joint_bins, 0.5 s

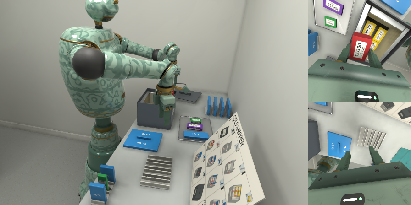R joints 117 66 -123 116 121 -91 53, 397 -331 1092, 0 0 -100, 36 -93 0, 56. L joints 73 18 -67 101 127 -140 43, 422 50 1103, 0 0 -100, -100 -4 0, 51. Torso joints 440. Base. Camera 402 -1016 1498, -6 90 -44, 100 8 2

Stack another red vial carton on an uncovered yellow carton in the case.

128 128 128 128 128 128 128 130 126 115 113 140 117 142 114 113 128 128 128 128
